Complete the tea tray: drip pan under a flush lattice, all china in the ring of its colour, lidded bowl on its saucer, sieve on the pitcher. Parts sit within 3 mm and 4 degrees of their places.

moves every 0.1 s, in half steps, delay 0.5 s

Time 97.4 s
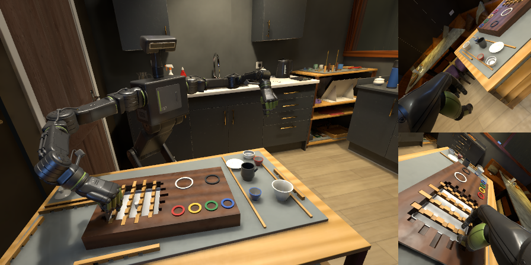C523 R423613373499600506600500510008t515531624i516562626m506545562r490542556l478542550e365556429 L589588513504600496498504600013t515473625i516433626m506456574r490459566l478461559e557557604

R518494455497562499500m500501504l501499503
R519498457496562502500r500500502e512490492 Le501500502
R519502457496562502500r500500502l500500501
R519506457496562502500m500500501r500500502l500500501
R519518457498562501500
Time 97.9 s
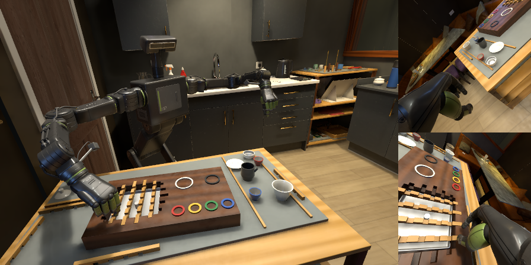C523 R427607362501600504593500462007t515531624i516563626m506543571r490540562l479539556e364554430 L589588513504600496498504600013t515473625i516433626m506456574r490459566l478461559e557557604

R518526455498562501500
R514538461499554503500
R512548471499542503500
R505544484498526501500
R500532496498512501500
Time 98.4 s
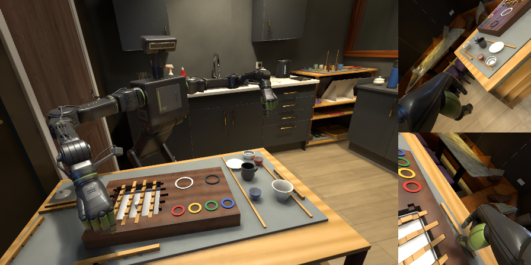C523 R433608349502600501556500417007t515531624i516563626m506543574r490540565l479539559e369553427 L589588513504600496498504600013t515473625i516433626m506456574r490459566l478461559e557557604

R498514501
hold
hold
R500502500t500495500i500505499
R500508500501500502500t500494500
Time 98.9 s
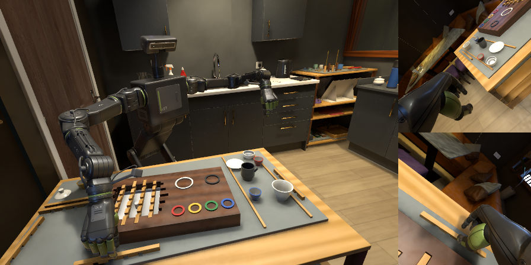C523 R436619341501600500521500402007t515531624i516563626m506543574r490540566l479539559e381555422 L589588512504600496498504600013t515473625i516433626m506456574r490459566l478461559e557557604

R500510500i499505500
R499508503t500498500
R499506503
R498508501
R498508501
R499506503
